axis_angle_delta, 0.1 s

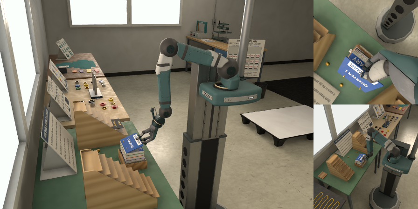R -57 -468 972, -10 -92 -37, -6 38 -92, 0, tips 15 41 123, 21 53 124, 4 53 124. Base. Camera 1236 -814 1750, -87 31 -38, 32 95 2

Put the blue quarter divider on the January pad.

position: 0.0 0.0 0.0; rotation: 0.92 -0.38 0.00 1.1; gripper: 0.0; thumb: 0.1 0.0 0.0; index: -0.1 0.0 0.0; middle: 0.0 -0.1 0.0
base: 0.0 0.0 0.0
